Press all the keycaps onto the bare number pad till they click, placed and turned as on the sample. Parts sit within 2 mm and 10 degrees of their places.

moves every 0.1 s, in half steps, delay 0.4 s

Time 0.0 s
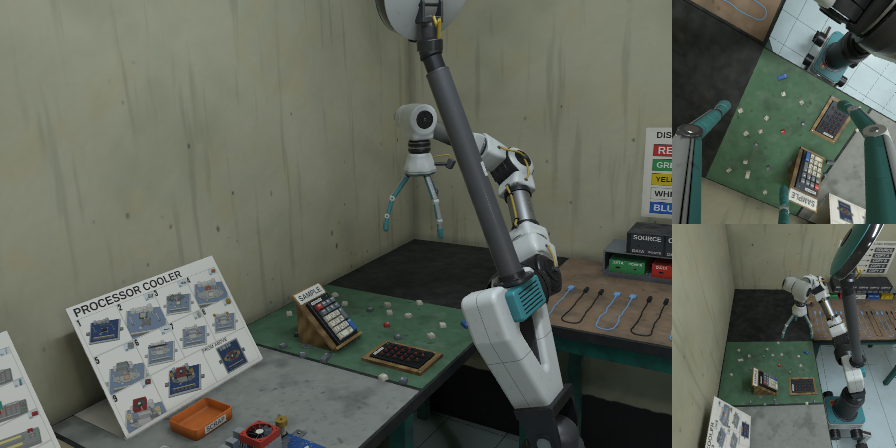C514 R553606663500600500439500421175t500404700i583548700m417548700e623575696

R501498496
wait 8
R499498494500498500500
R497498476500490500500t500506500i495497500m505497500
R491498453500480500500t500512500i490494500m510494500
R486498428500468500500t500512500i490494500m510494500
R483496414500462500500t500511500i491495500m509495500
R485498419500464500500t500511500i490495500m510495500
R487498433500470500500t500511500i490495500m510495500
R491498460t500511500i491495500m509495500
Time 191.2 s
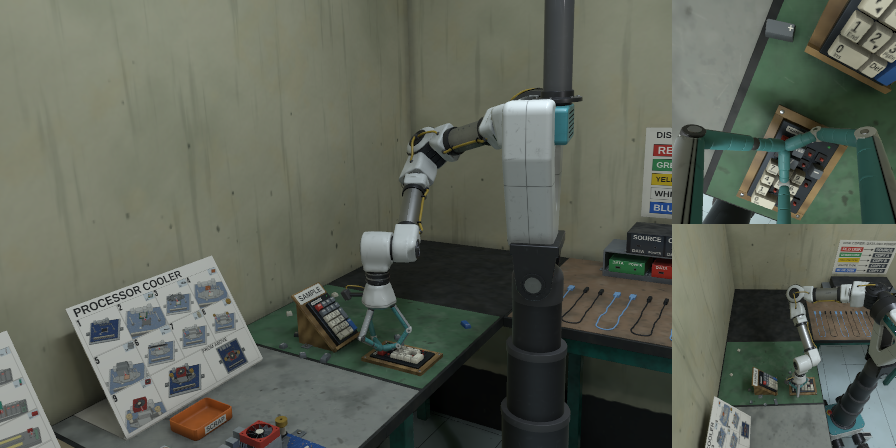C514 R519678615500600500564500576000t500496667i505504667m494504667e562556679

R504488499
R503488497
Rt500506497
hold
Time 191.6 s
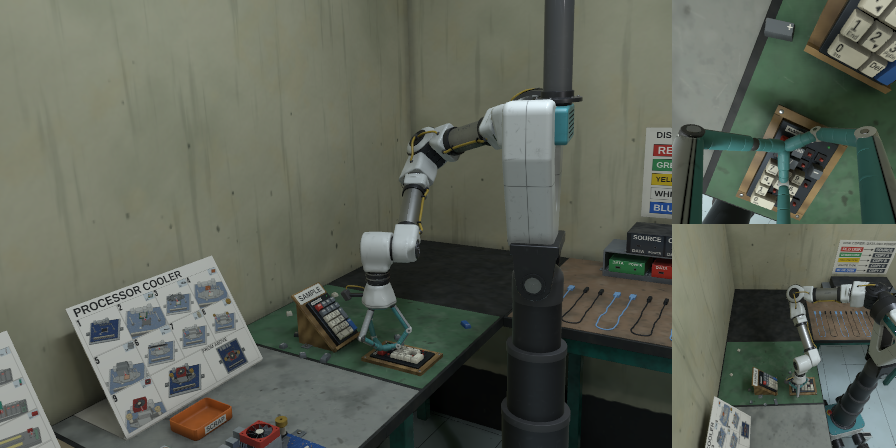C514 R519678615500600500565500576000t500496666i505503666m494503666e562556679

R500496497
Rm507496496
hold
Rt500501500i498498499m502499499
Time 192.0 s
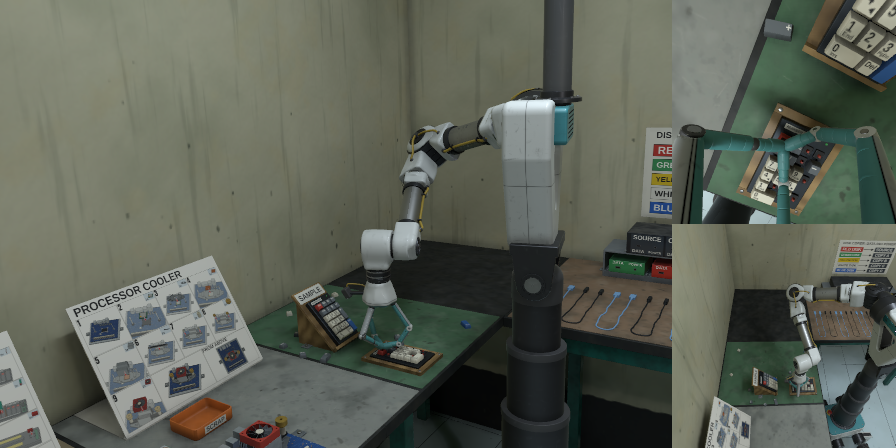C514 R519677615500600500565500576000t500496666i505503667m494503667e562555679

R504494507500506500500t500499500i500499499m501500499
R509486522500518500500t500490501i507504501m493505501
R517484547500536500500t500485501i515508501m485509501
R527488573500554500500t500481501i516509501m484509501
R535494593500566500500t500487500
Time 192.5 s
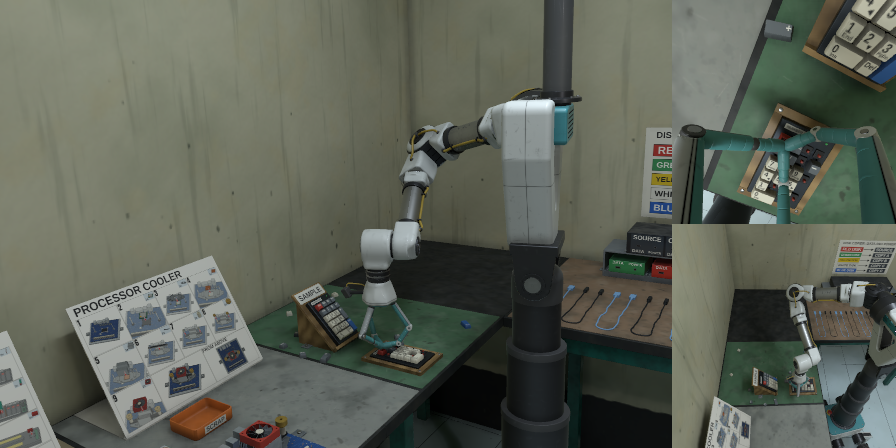C514 R519676615500600500565500576000t500496667i505504667m494503667e562555679

R537498602500574500500
R535504596500570500500
R531514586500562500500
R523526563501546499500
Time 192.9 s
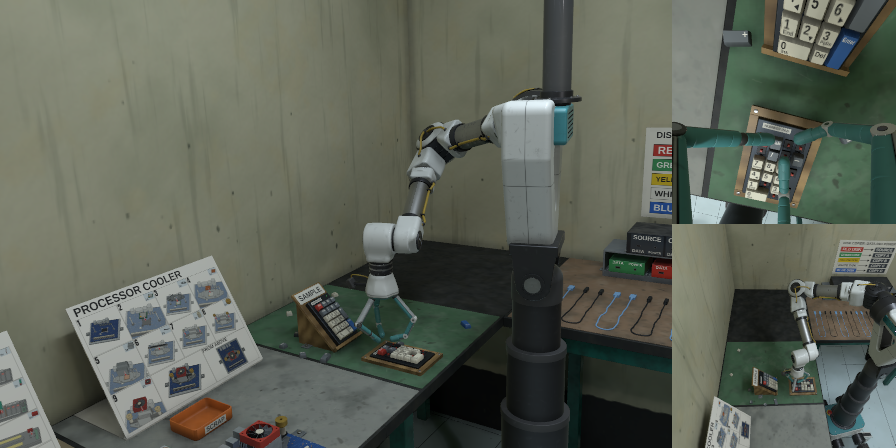C514 R522674624500600500581500559034t500477668i520512668m480512668e569553684

R514534536501528499500
R505530512
R503518500501504501500
hold
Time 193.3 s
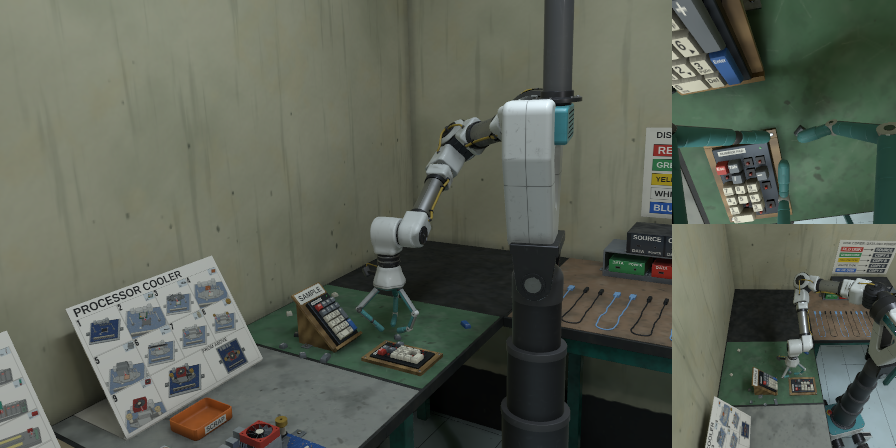C514 R528676642500600499598500521040t500474667i523513668m477513668e585553691

R501500499
hold
hold
R500504497500494500500t500505500i495497500m505497500
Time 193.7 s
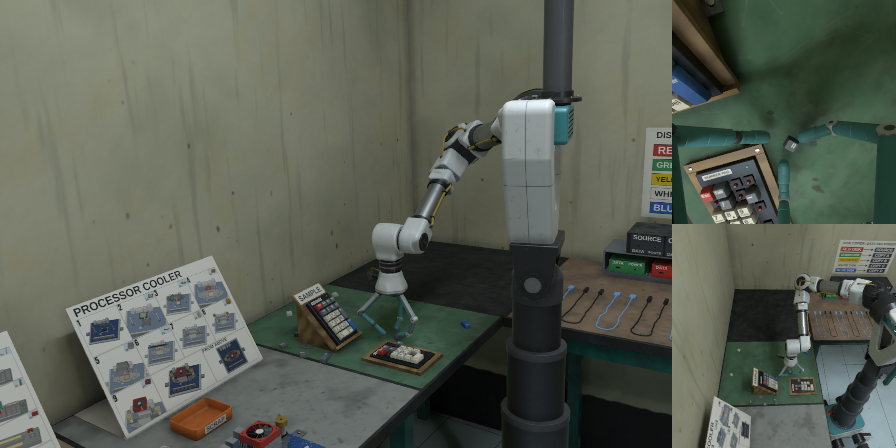C514 R529681645500600500599500512040t500474667i523513668m477513668e588556691

R500508497500488500500
R500508497t500505500
R499506499t500505500i495497500m505497500
R500502497500498500500t500505500i495497500m505497500
Rt500505500m505497500
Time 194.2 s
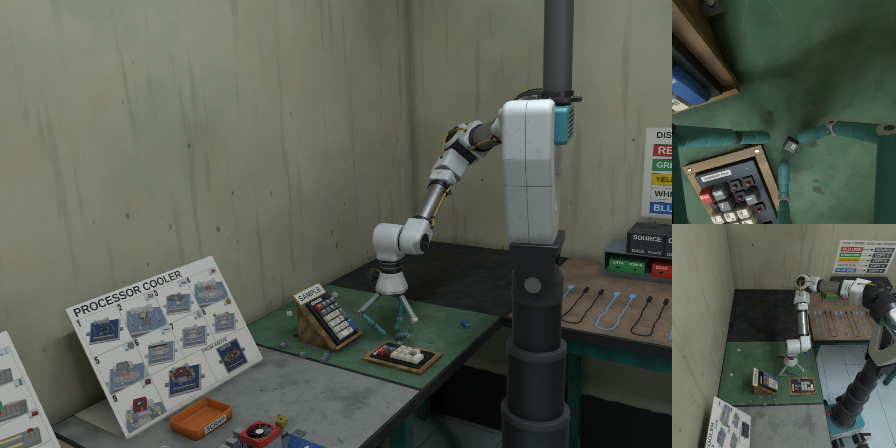C514 R529681645500600500599500513038t500475667i522512668m478512668e588556691

Rt500505500i495497500m505497500
Rt500505500i495498500m505497500
Rt500505500i499500499m500500499
Rt500505500
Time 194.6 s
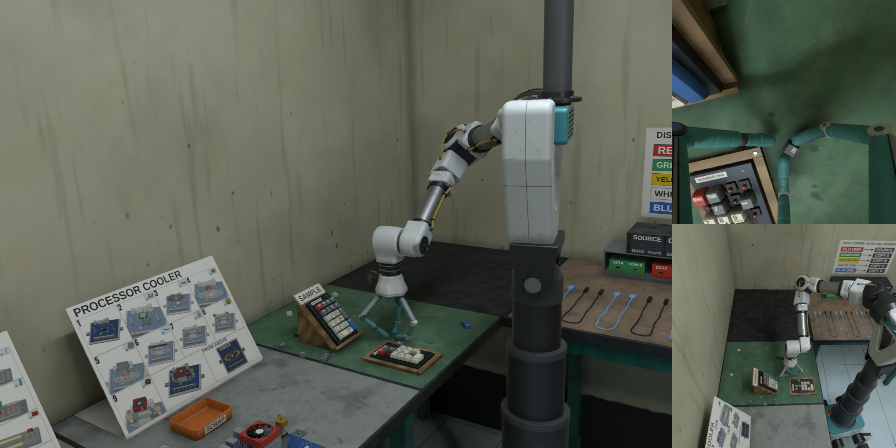C514 R529683645500600500598500518022t500482667i515508668m485508668e587556691

Rt500505500
Rt500505500
Rt500505500
Rt500500499i499500500m501500500
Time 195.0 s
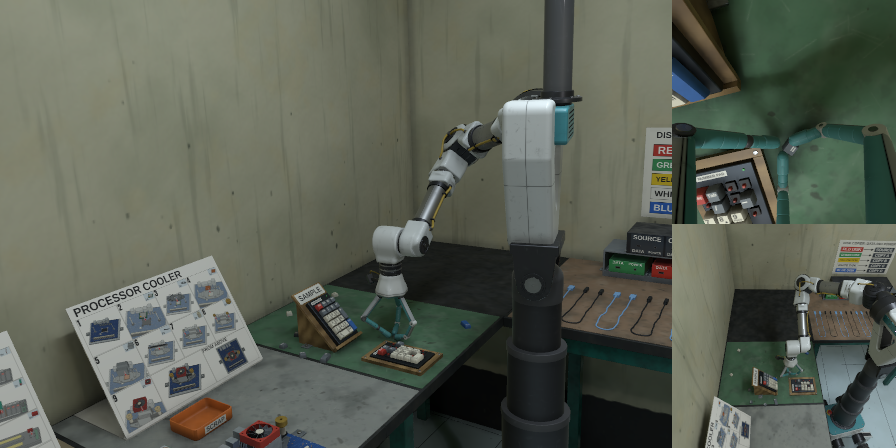C514 R529683645500600500598500518014t500488667i513506669m487506669e587556691

Rt500499499i498499499m503500499
Rt500500499i497499499m504499499
R500496497
R501486499m503499499
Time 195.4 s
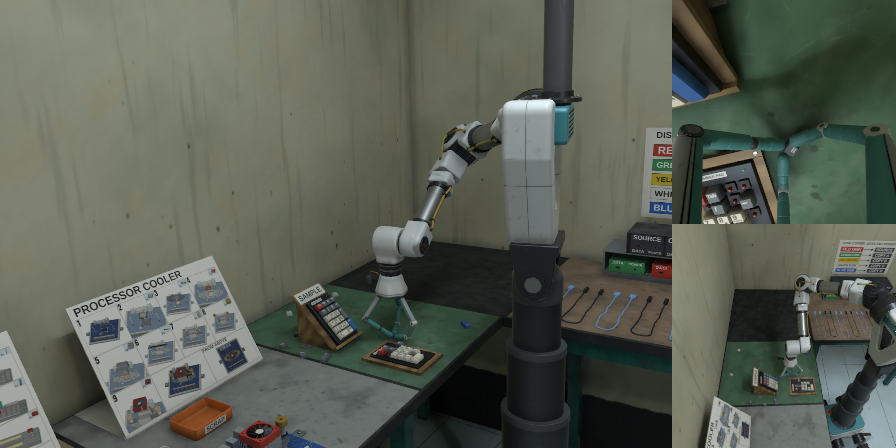C514 R529683645500600500598500518011t500495667i513507667m486507667e587556691

R500472497
R502456496500510500500e508472509
R500446494500522500500e512470510
R499452490501542499500e514480509
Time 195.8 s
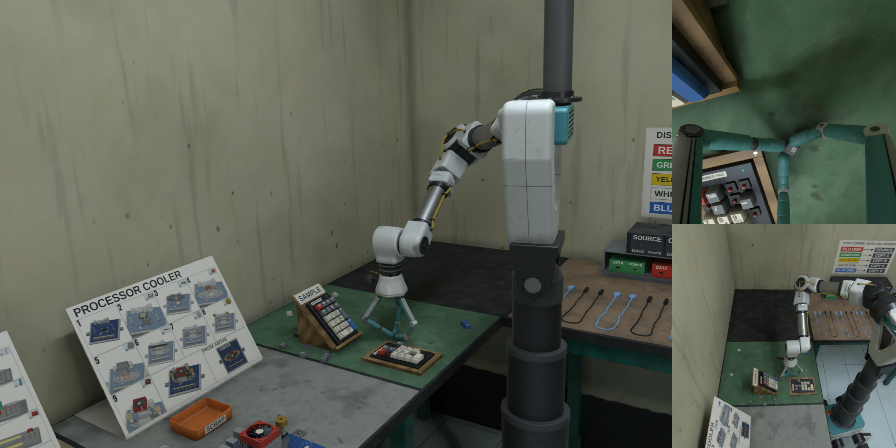C514 R529683645500600500598500518010t500495666i514507668m487507668e587556691

R499466484501560499500
R501480480501574499500
R499490482500580500500
R501494480500582500500
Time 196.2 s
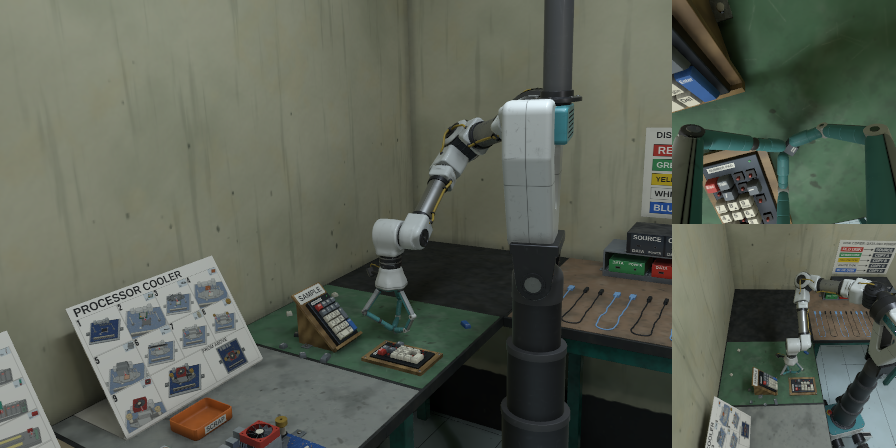C514 R529677645500600499599500513010t500496666i513507668m487506668e589553692

R499496482500582500500
R501498480500582500500
R499498482500582500500
R501498480500584500500
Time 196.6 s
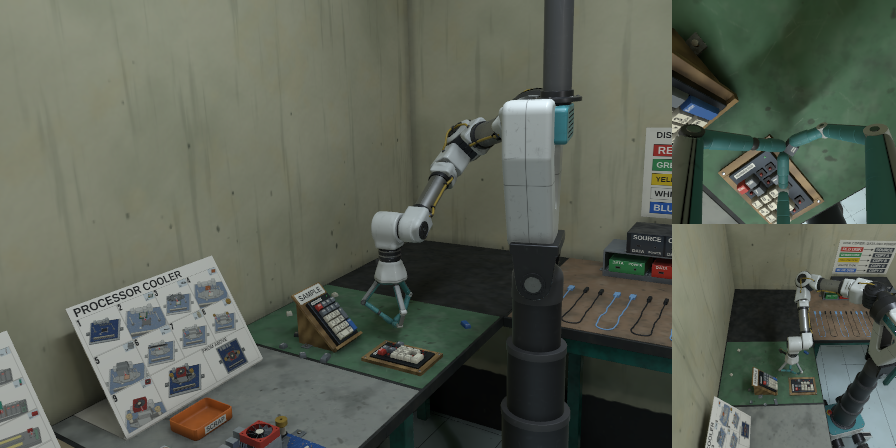C514 R529672642500600500596500472010t500496666i513507668m487506668e590554692

R499498482500584500500e503518494
R498498480500582500500
R498498480500582500500
R498498480500582500500
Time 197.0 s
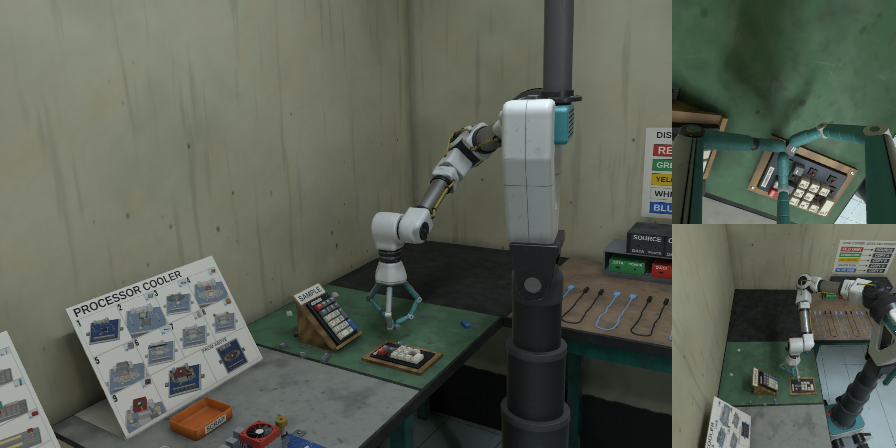C514 R529672639500600500570500429010t500496666i513507668m487506668e592558691

R501498480500582500500
R501498480500582500500
R501498480500582500500
R498498480500584500500e504520493
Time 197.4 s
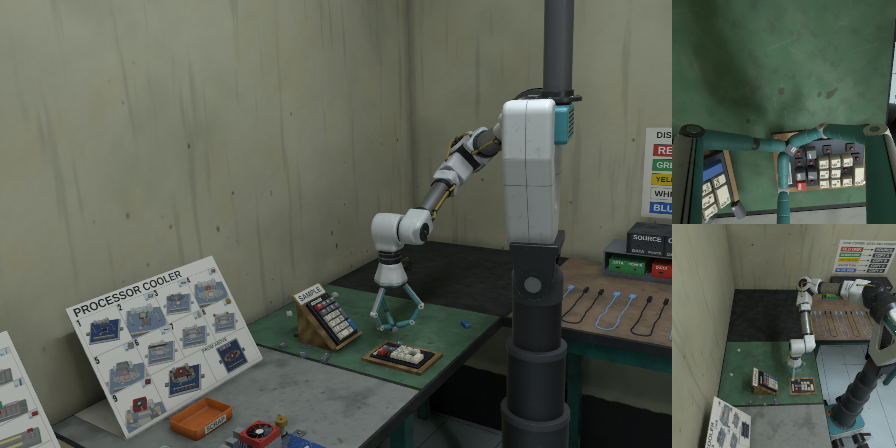C514 R528672636500600500526500403010t500496666i513507668m487506668e592562690

R498498480501584499500
R498498480501582499500
R501498480500582500500
R501498480501582501500
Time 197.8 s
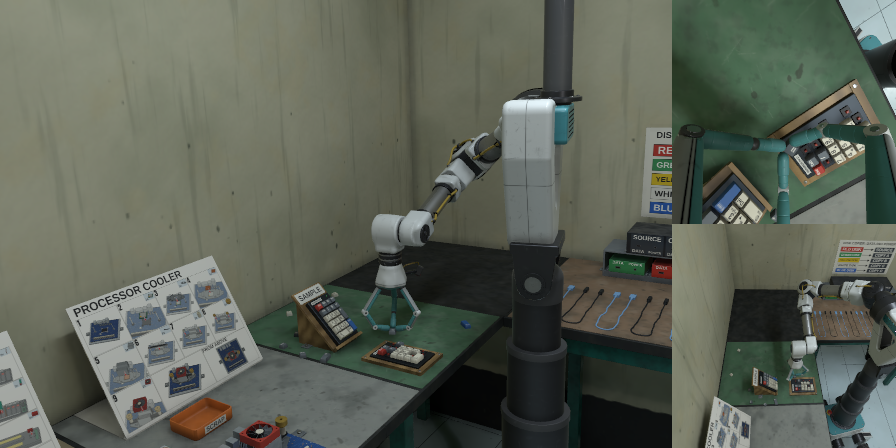C514 R528672633500600499470499405010t500496666i513507668m487506668e593568688

R501498480501582501500
R498498480500582500500e505522490
R499498482500582500500e506520492
R499498482500584500500e507520490
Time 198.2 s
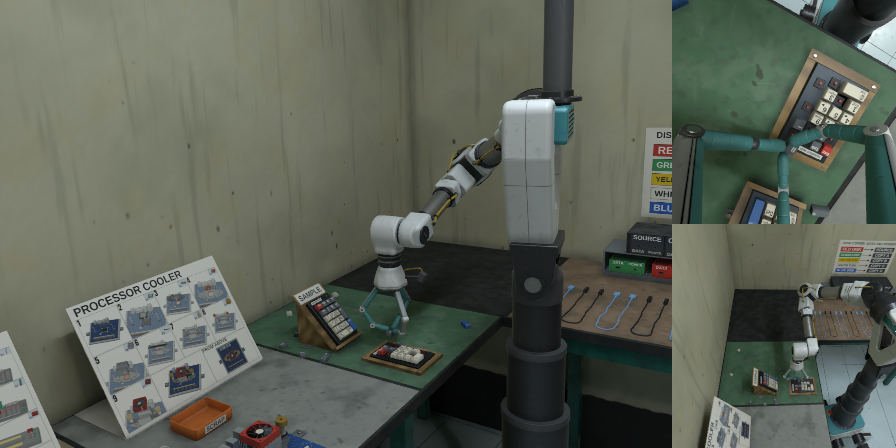C514 R528672630500600500431500427010t500496666i513507668m487506668e593571687

R501498480500584500500
R501498480500582500500
R498500480500582500500
R498502483500578500500
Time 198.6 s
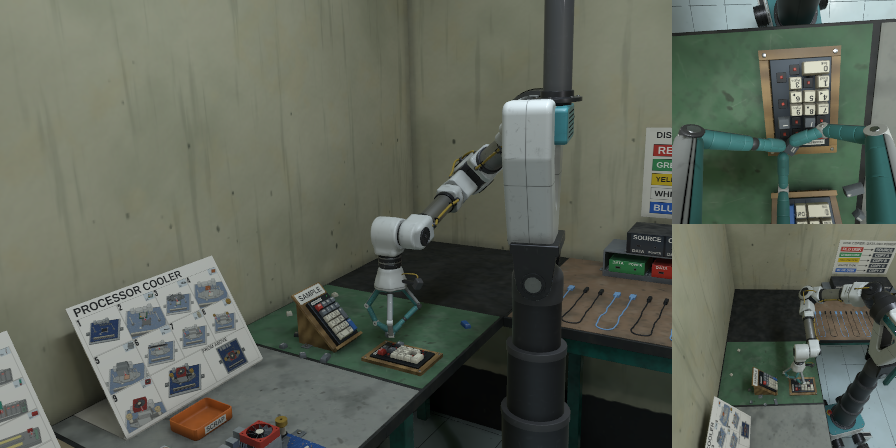C514 R528672627500600500403500476010t500496666i513507668m487506668e594577684

R499506482500572500500
R501512486501556501500
R500516489501540501500
R500514494e503506497
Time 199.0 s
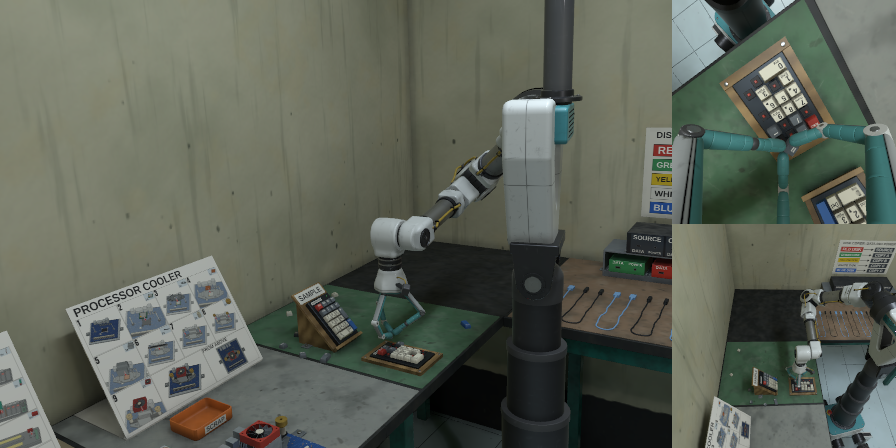C514 R527672624500600500402500521010t500496666i513507668m487506668e595581682

R500508497500510500500
hold
hold
hold
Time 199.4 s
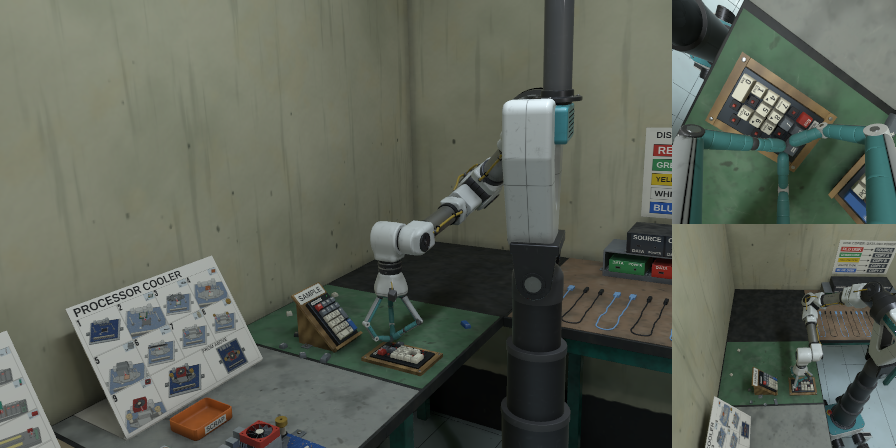C514 R527674622500600500417500555010t500496666i513507668m487506668e596586679

R503500497500494500500
R503504497500492500500
R503506497
R500508497
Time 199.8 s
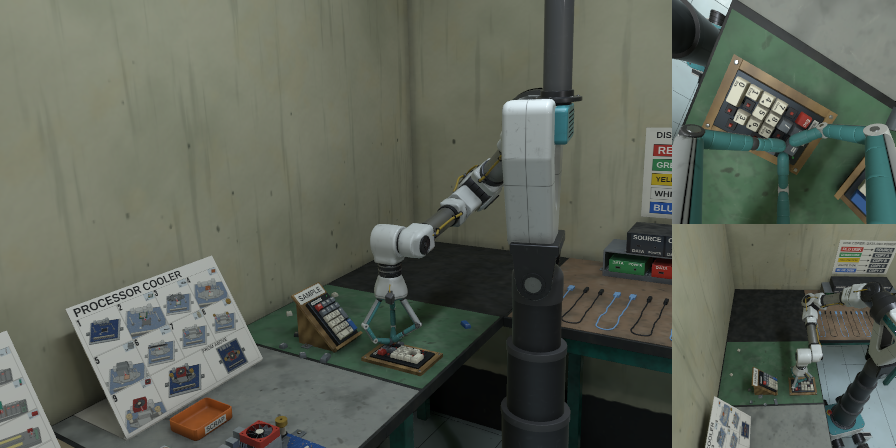C514 R527676622500600500419500559010t500496666i513507668m487506668e596586679

R500506497500498500500
R500506497
hold
hold
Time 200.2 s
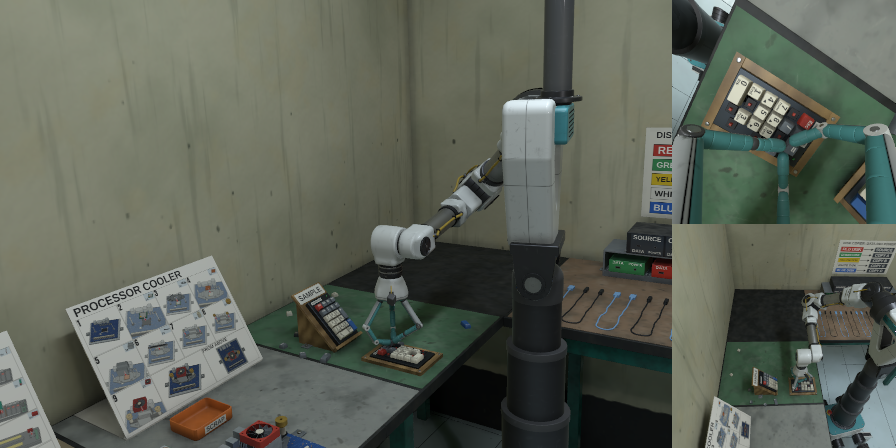C514 R527677621500600500417500556010t500496666i513507668m487506668e596586679

hold
hold
Rt500496501i498500499m502500499
Rt500490502i501501500m499502500
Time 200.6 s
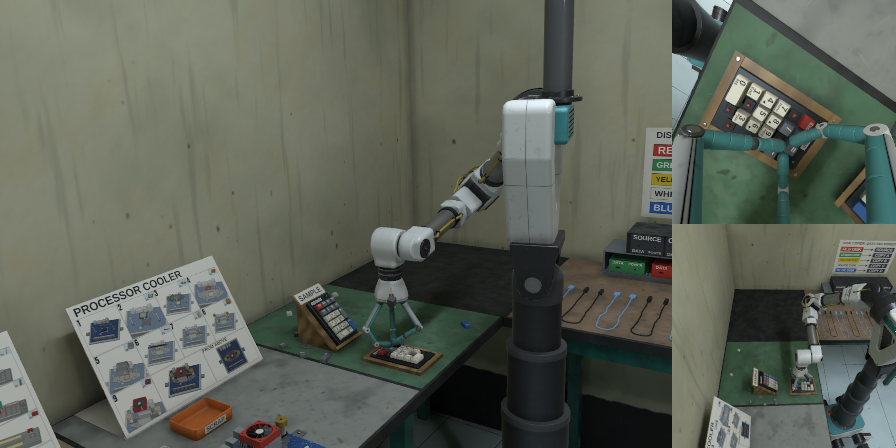C514 R527678621500600500417500555010t500496666i513507667m487506668e596586678

Rt500488501i502502500m498502500
Rt500491501m498502500
Rt500496500i502502501
Ri502502501
R500494497
R499492499
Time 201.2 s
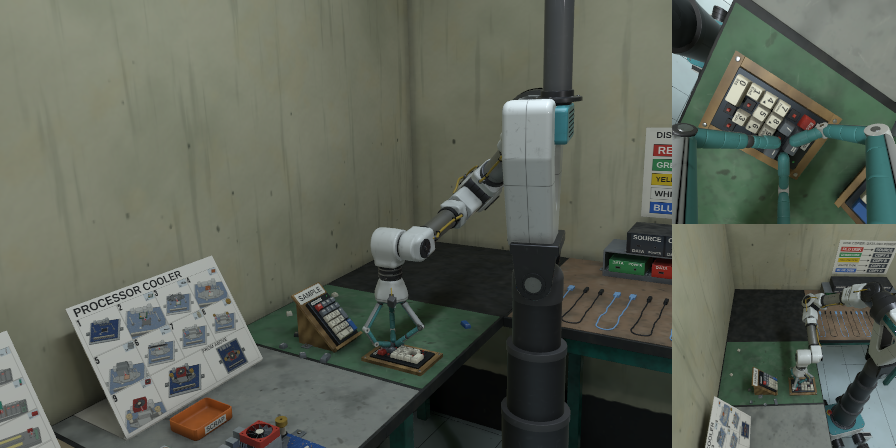C514 R527678621500600500417500555017t500486668i514507667m486508668e596586678

R496490501
R494492503i500499500
R494494503i499499500
R497496500
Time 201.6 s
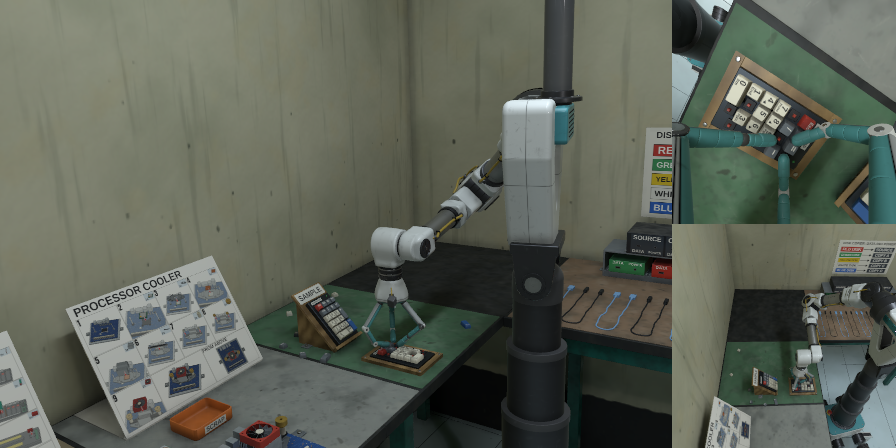C514 R527677621500600500417500555023t500482668i516510668m485509668e596586678

hold
hold
R497498500t500504500i497498500m503498500
R494498503t500505500i495498500m505498500
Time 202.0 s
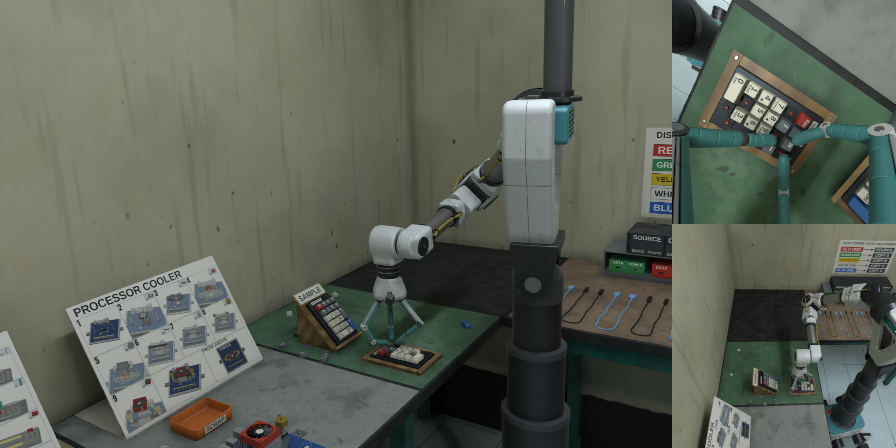C514 R526676622500600500417500555023t500482668i516509668m485509668e595586679

R494498503t500505500i495498500m505498500
Rt500505500i495497500m505498500
R499500499t500505500i496497500m504497500
R500502497t500505500i496497500m504497500
R500504497t500505500i495497500m504497500
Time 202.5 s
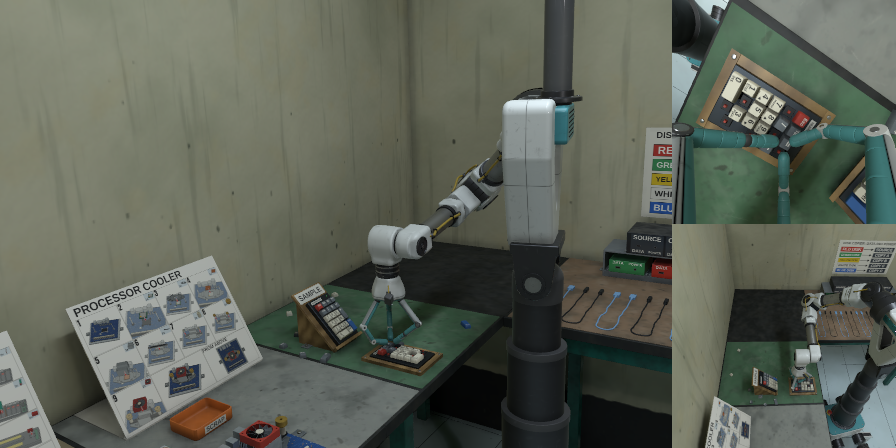C514 R525676623500600500417500555015t500487668i512507668m488507668e595586679

R502506496500502500500t500505500i495497500m505497500
R503504497500510500500t500501499i499499499m501499499
R501506499500516500500t500504498i496498497m504497497
R501512499501514499500t500506496i493496495m507496495
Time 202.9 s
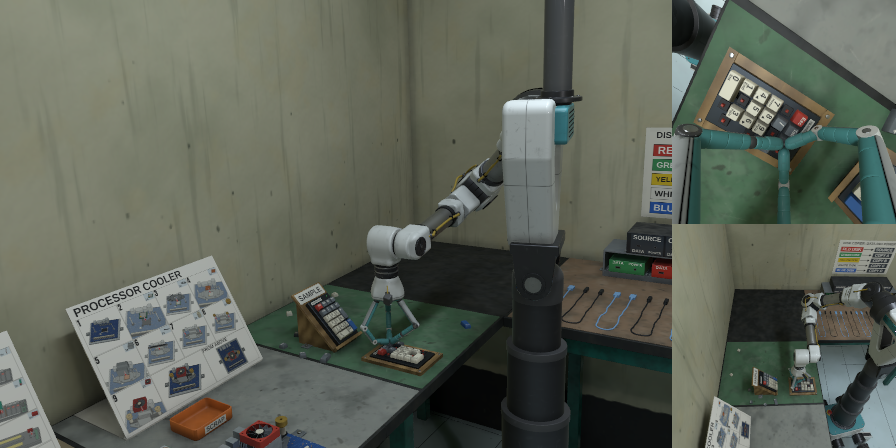C514 R525677623500600500417500555002t500493668i507504668m493504668e595586679

R501514499t500507497i491495495m509495495
R501516499
R501512499500502500500
R501506499
